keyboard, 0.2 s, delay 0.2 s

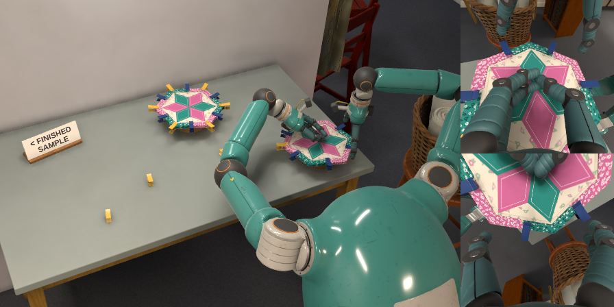R 447 1286 1527, -1 100 4, 7 -4 100, 126, tips 0 -82 141, 12 84 140, -12 83 141. L 354 1296 1537, 82 56 -3, 3 -11 -99, 0, tips 0 6 144, 12 -4 146, -12 -2 143. Base. Camera 2182, 3 67 74, 100 -5 0

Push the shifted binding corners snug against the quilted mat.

R> a1 s5 e4 thumb 0 -2 -1
